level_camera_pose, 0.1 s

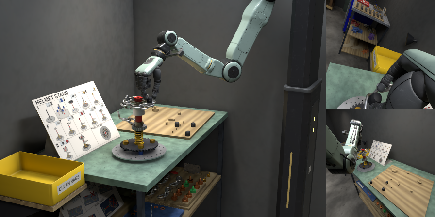R -58 488 1931, 2 100 -10, -76 -5 -65, 14, tips 19 33 149, 20 80 151, 8 52 82, -13 50 73. Camera 763, 0 27 96, 100 0 0
R486622733502600490424495435014t500500500i500500500m500500500r500500500

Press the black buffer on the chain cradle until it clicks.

R486622733502600490424495435015t500499500m500499503r500499506
